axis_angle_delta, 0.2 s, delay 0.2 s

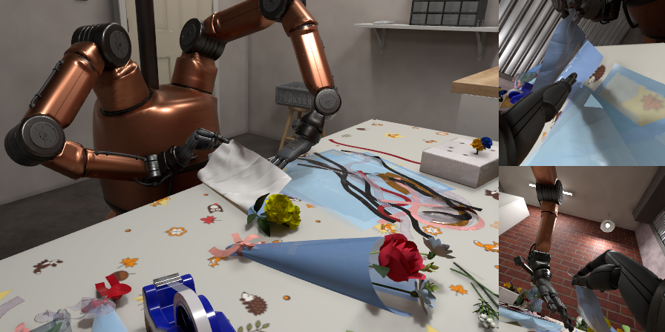R 346 -46 836, 79 60 -9, 23 -15 96, 0, tips 11 36 105, 14 43 105, 6 37 57, -8 35 51. L 481 27 749, -1 -5 -100, 18 98 -5, 25, tips 46 -87 62, 22 -120 81, 4 -128 86, -15 -121 82. Camera 1054 -745 1148, -62 70 -35, 74 67 1

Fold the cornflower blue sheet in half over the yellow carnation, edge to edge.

right position: 0.0 0.0 0.0; rotation: -0.90 -0.22 -0.37 0.1; thumb: 0.2 1.0 -0.3; index: 0.1 -0.8 -0.3; middle: 0.0 0.0 0.1; ring: 0.0 0.0 0.0
left position: 0.0 -0.1 -0.4; rotation: -0.74 -0.61 0.30 0.1; gripper: 2.4; thumb: 0.0 0.0 0.0; index: 0.0 0.0 -0.1; middle: 0.0 0.0 0.0; ring: 0.0 0.1 0.1
